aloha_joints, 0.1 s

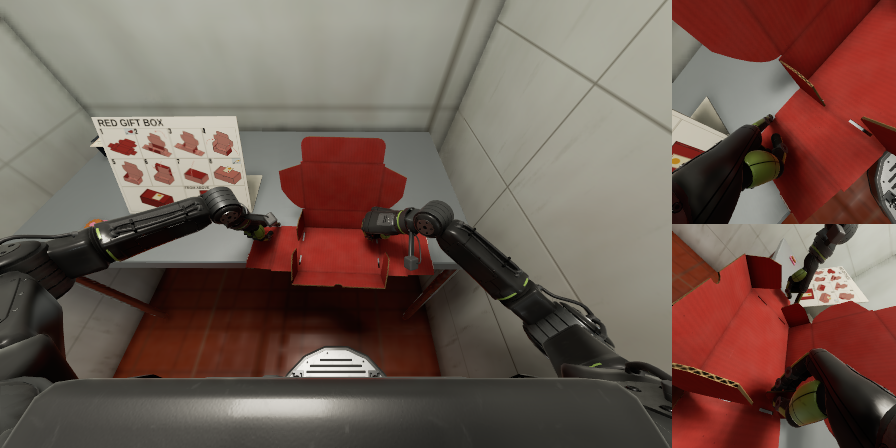R joints 26 37 -40 108 52 -59 -35, 468 -110 843, 32 -3 -95, 30 95 7, 0, tips 16 36 124, 25 48 125, 6 48 125, -10 43 56, -22 42 51. L joints 59 52 -81 103 57 -67 41, 442 227 818, -34 9 -94, -91 21 35, 0, tips 32 -83 87, 28 -145 96, 5 -39 65, -9 -38 59, -21 -38 54. Torso joints 446. Base. Head 0 54. Camera 96 1 1406, 59 0 -81, 0 -100 0
[1.038, 0.914, -1.416, 1.799, 0.998, -1.164, 0.721, 0.00, 0.032, -0.083, 0.087, 0.028, -0.145, 0.096, 0.005, -0.039, 0.065, -0.009, -0.038, 0.059, -0.021, -0.038, 0.054, 0.458, 0.642, -0.701, 1.889, 0.903, -1.024, -0.619, 0.00, 0.016, 0.036, 0.124, 0.025, 0.048, 0.125, 0.006, 0.048, 0.125, -0.010, 0.043, 0.056, -0.022, 0.042, 0.051, 0.446, 0.000, 0.000, 0.000, 0.000, 0.935]

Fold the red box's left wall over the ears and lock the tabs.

[1.046, 0.907, -1.415, 1.789, 1.016, -1.177, 0.705, 0.00, 0.032, -0.083, 0.087, 0.030, -0.149, 0.091, 0.005, -0.040, 0.064, -0.010, -0.038, 0.059, -0.020, -0.038, 0.055, 0.458, 0.642, -0.700, 1.886, 0.905, -1.023, -0.620, 0.00, 0.019, 0.065, 0.110, 0.019, 0.034, 0.118, 0.005, 0.034, 0.116, -0.010, 0.043, 0.056, -0.022, 0.042, 0.051, 0.446, 0.000, 0.000, 0.000, 0.001, 0.935]
